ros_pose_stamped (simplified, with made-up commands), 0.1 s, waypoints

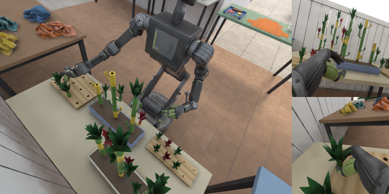R 605 -466 46, 69 1 -72, 1 -100 0, 17, tips 15 31 125, 23 62 125, 6 64 126, -10 40 61, -21 40 55. L 269 213 74, 57 -74 -35, -76 -32 -56, 28, tips 14 -25 125, 24 -68 125, 6 -69 125, -10 -41 66, -21 -40 59. Base. Camera 801 367 872, -53 -31 -79, -64 76 13
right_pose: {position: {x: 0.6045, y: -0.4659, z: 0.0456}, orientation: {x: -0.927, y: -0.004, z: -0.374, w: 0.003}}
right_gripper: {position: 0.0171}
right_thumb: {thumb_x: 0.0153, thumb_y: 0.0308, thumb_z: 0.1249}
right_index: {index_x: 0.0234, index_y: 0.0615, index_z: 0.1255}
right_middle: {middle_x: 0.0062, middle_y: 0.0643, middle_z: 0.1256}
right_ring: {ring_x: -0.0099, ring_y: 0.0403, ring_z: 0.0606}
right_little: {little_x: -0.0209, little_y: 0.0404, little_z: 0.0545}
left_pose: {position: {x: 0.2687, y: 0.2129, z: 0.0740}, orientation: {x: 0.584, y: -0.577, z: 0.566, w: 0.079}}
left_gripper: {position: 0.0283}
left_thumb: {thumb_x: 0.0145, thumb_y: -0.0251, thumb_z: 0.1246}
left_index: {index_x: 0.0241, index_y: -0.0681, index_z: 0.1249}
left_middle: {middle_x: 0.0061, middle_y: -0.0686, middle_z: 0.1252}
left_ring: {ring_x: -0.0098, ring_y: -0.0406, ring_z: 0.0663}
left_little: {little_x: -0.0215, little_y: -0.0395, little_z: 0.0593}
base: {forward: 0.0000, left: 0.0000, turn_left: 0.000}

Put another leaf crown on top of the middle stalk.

right_pose: {position: {x: 0.6046, y: -0.4669, z: 0.0487}, orientation: {x: -0.929, y: -0.008, z: -0.371, w: 0.003}}
right_gripper: {position: 0.0021}
right_thumb: {thumb_x: 0.0155, thumb_y: 0.0406, thumb_z: 0.1227}
right_index: {index_x: 0.0227, index_y: 0.0576, index_z: 0.1244}
right_middle: {middle_x: 0.0055, middle_y: 0.0577, middle_z: 0.1229}
right_ring: {ring_x: -0.0099, ring_y: 0.0413, ring_z: 0.0576}
right_little: {little_x: -0.0210, little_y: 0.0402, little_z: 0.0531}
left_pose: {position: {x: 0.2690, y: 0.2131, z: 0.0741}, orientation: {x: 0.585, y: -0.577, z: 0.564, w: 0.081}}
left_gripper: {position: 0.0284}
left_thumb: {thumb_x: 0.0146, thumb_y: -0.0237, thumb_z: 0.1238}
left_index: {index_x: 0.0241, index_y: -0.0685, index_z: 0.1249}
left_middle: {middle_x: 0.0062, middle_y: -0.0694, middle_z: 0.1252}
left_ring: {ring_x: -0.0098, ring_y: -0.0405, ring_z: 0.0649}
left_little: {little_x: -0.0213, little_y: -0.0395, little_z: 0.0590}
base: {forward: 0.0002, left: -0.0007, turn_left: -0.001}
